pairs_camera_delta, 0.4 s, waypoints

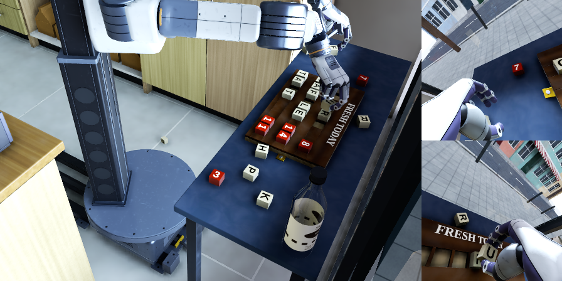R 338 -110 1209, -5 79 61, 61 51 -61, 26, tips 16 27 124, 23 68 125, 6 67 125, -10 43 56, -22 42 51. L 411 -324 1439, -2 72 69, -99 -11 8, 39, tips 15 -20 124, 24 -74 125, 6 -73 125, -10 -40 66, -21 -39 60. Base. Camera 1588, 3 -72 -69

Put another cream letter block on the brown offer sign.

R: position x=+33 y=-35 z=+50 rotation rx=-0.6 ry=-14.8 rz=-14.7 grip=-15 thumb thumb_x=+1 thumb_y=+15 thumb_z=-4 index index_x=-1 index_y=-7 index_z=-2 middle middle_x=+0 middle_y=-8 middle_z=-3 ring ring_x=+0 ring_y=+0 ring_z=+0 little little_x=+1 little_y=-1 little_z=+0 | L: position x=+29 y=-23 z=+65 rotation rx=+0.1 ry=-3.0 rz=-2.7 grip=+1 thumb thumb_x=+0 thumb_y=+0 thumb_z=+0 index index_x=+0 index_y=+0 index_z=+0 middle middle_x=+0 middle_y=-1 middle_z=+0 ring ring_x=+0 ring_y=+0 ring_z=+0 little little_x=+0 little_y=+0 little_z=+0 | base forward=+0 left=+0 turn_left=+0.0
